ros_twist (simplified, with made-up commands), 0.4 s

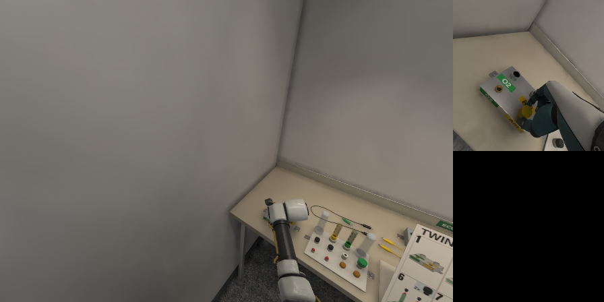R 631 -199 52, 0 0 -100, 94 -33 0, 12, tips 15 29 124, 15 67 125, 6 44 70, -10 42 62, -22 41 56. Base. Camera 83 9 719, 86 12 -49, 14 -99 0

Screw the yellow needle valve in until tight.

twist: {linear: {x: 0.000, y: 0.000, z: 0.000}, angular: {x: 0.00, y: 0.00, z: 0.00}}
gripper: {position: 0.015}
thumb: {thumb_x: -0.030, thumb_y: -0.002, thumb_z: 0.002}
index: {index_x: 0.028, index_y: 0.000, index_z: 0.000}
middle: {middle_x: 0.000, middle_y: 0.000, middle_z: 0.000}
ring: {ring_x: 0.000, ring_y: 0.000, ring_z: 0.000}
little: {little_x: 0.000, little_y: 0.000, little_z: 0.000}
cmd_vel: {linear: {x: 0.000, y: 0.000}, angular: {z: 0.000}}
